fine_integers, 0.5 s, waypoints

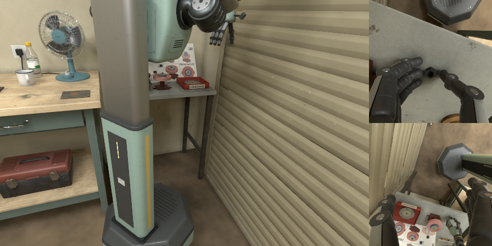R 383 -175 1216, -1 0 -100, -99 16 1, 126, tips 0 -75 145, 23 74 147, 0 74 147, -23 74 147. L 307 324 868, -1 1 -100, -94 35 1, 30, tips 0 25 145, 23 -22 146, 0 -23 146, -23 -22 146. Base. Camera -644 -625 1326, 75 47 -46, 56 -83 6
38348,-17546,121599,20249,-23900,-151,12610,0,-7533,14508,2303,7364,14674,0,7365,14673,-2303,7365,14673,30701,32352,86766,-17855,25821,196,2994,0,2475,14493,2303,-2236,14610,0,-2289,14615,-2303,-2239,14647,0,0,0

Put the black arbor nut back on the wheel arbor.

38369,-17541,121591,20254,-23906,-167,12610,0,-7528,14510,2303,7360,14675,0,7360,14675,-2303,7360,14675,30697,32378,86584,-17860,25820,192,1892,0,1849,14497,2303,-1701,14605,0,-1729,14615,-2303,-1542,14644,17,-1,0
